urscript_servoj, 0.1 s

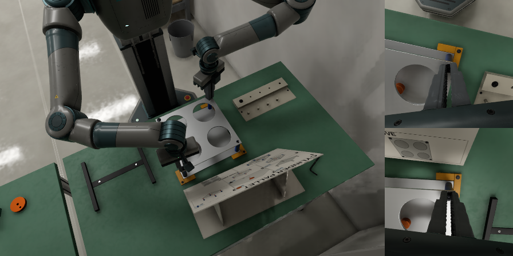R joints 71 23 -75 85 -108 96 64, 661 -105 100, 0 0 -100, -9 -100 0, 8. L joints 83 36 -101 132 -105 83 -62, 425 133 102, 0 0 -100, -35 94 0, 8. Torso joints 800. Base. Camera 1015 -162 1013, -46 15 -87, 44 90 -7
servoj([1.2329, 0.3980, -1.3012, 1.4837, -1.8932, 1.6716, 1.1188]) # right
rq_move(239) # right
servoj([1.4407, 0.6363, -1.7579, 2.3056, -1.8340, 1.4441, -1.0846]) # left
rq_move(239) # left
set_torso([0.800])
set_base([0.000, 0.000, 0.0000])

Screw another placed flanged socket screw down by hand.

servoj([1.1986, 0.3832, -1.2433, 1.4777, -1.9377, 1.7151, 1.6876]) # right
rq_move(255) # right
servoj([1.4812, 0.6287, -1.8095, 2.3011, -1.8251, 1.4004, -1.6536]) # left
rq_move(255) # left
set_base([0.000, 0.000, -0.0002])
